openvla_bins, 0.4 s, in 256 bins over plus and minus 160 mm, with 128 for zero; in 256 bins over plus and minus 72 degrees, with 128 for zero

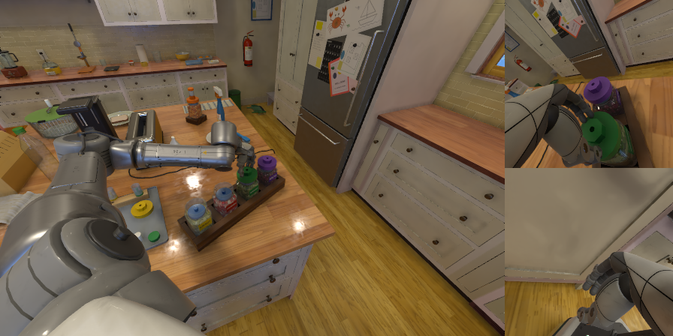R 220 1074 477, 0 76 65, -23 63 -74, 30, tips 15 28 134, 25 74 135, 6 74 135, -11 74 131. L -25 4 786, 0 77 63, -42 58 -70, 50, tips 13 -18 134, 26 -84 135, 7 -84 135, -11 -44 71. Base. Head 35 40. Camera 1601, 0 -76 -64

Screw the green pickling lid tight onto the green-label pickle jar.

128 128 128 128 128 128 73 128 128 128 128 128 128 128 128 128 128 128 128 129 128 127 128 94 98 121 128 128 128 128 128 128 128 128 128 128 128 128 128 128 128 128 128
